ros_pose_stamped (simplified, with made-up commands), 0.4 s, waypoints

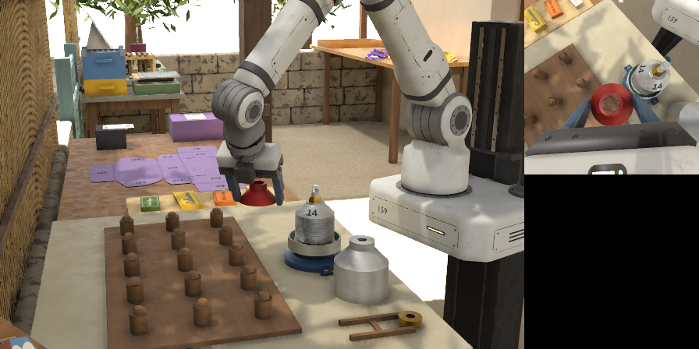R 499 -40 135, -37 -32 -87, -65 76 0, 76. Camera 1128 961 511, -52 -81 -27, -84 54 -1
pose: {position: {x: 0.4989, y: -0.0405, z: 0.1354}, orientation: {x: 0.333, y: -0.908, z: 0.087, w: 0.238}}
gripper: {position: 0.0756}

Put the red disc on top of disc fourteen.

pose: {position: {x: 0.4160, y: -0.0126, z: 0.1655}, orientation: {x: 0.333, y: -0.908, z: 0.086, w: 0.241}}
gripper: {position: 0.0657}
